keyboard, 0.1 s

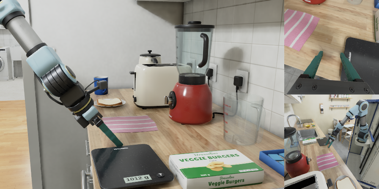R -82 315 807, 56 78 27, 43 1 -90, 59. Camera 338, 0 21 98, 100 -1 0

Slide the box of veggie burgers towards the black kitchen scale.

> d1 s3
